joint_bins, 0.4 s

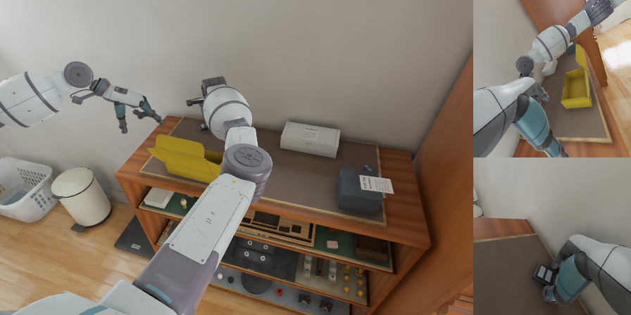R joints 111 10 -78 46 76 -54 0, 1014 57 32, 0 1 -100, 82 58 1, 27, tips 21 26 153, 22 93 155, 9 54 93. L joints 108 56 -69 96 105 -61 -30, 780 206 156, 6 -13 -99, -43 89 -14, 86, tips 21 14 152, 22 -130 153, 9 -54 93. Torso joints 390. Base. Camera 134 -401 715, 69 26 -68, 31 -95 -5

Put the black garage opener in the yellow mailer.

128 129 128 129 128 128 129 42 128 130 128 128 125 128 128 128 128 128 128 128 128 128 128 128 184 128 128 128 128 128 128 128 128 128 128 128 128 128
